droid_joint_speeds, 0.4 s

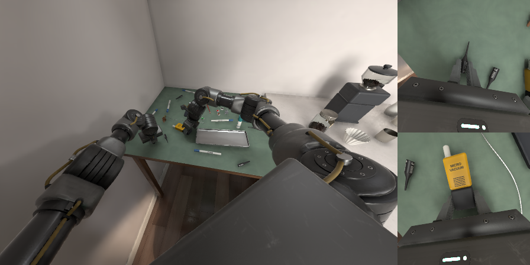R joints 66 38 -70 76 -69 -21 -89, 647 -294 898, 31 16 -94, 45 -89 0, 45. L joints 70 -22 -57 16 -50 -51 -80, 682 -80 897, 38 2 -93, 5 -100 0, 14. Torso joints 803. Camera 118 -43 1498, 58 -36 -73, -53 -85 0

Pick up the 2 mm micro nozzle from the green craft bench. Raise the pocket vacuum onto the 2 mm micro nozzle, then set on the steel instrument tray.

[0.16, 0.05, 0.01, 0.17, -0.21, 0.05, 0.21, 0.68, 0.04, 0.11, 0.19, 0.37, -0.37, -0.28, 0.29, 1.00, 0.000]
